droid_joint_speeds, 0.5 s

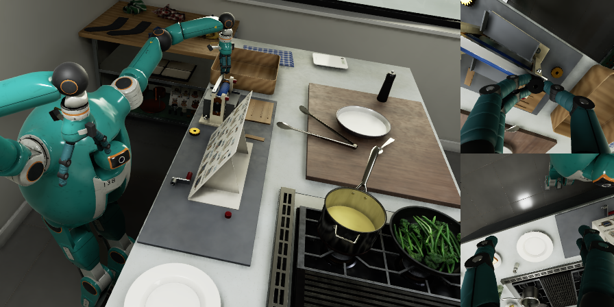R joints 3 143 42 93 -31 107 127, 278 -264 405, 0 0 -100, 0 100 0, 126, tips 0 -75 146, 12 74 147, -12 74 147. L joints 98 123 -88 62 -79 102 91, 189 754 213, 3 2 -100, -65 76 0, 16, tips 0 17 145, 12 -17 145, -12 -16 146. Torso joints 486. Base. Camera 870 -828 1078, -27 73 -62, 90 42 10

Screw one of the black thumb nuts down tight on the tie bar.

[0.01, 0.00, 0.00, 0.00, 0.00, 0.01, 0.01, 0.00, 0.000, 0.000, 0.000, 0.000, 0.000, 0.000, 0.000, 0.000, 0.000, 0.16, 0.00, -0.09, -0.01, -0.07, 0.04, -2.01, 0.99, 0.000, -0.003, -0.002, 0.000, 0.000, 0.000, 0.000, 0.000, 0.000, -0.001, 0.000, 0.000, 0.000]
